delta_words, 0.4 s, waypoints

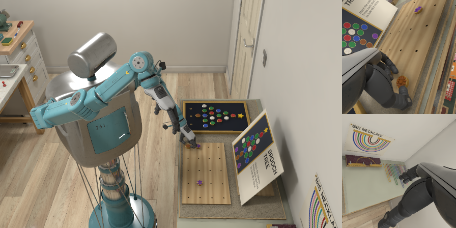R -36 766 852, 0 100 0, 61 0 -79, 96, tips 15 -12 123, 21 106 124, 4 106 125. L 62 1359 1289, 0 100 0, -80 0 60, 21, tips 17 -21 107, 17 -71 108, 6 -44 74. Base. Camera 1386, -2 65 76, 100 3 0

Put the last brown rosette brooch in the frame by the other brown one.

R right 0 L right 1 down 17 away 1 close 8t501495500i501507500m500500500
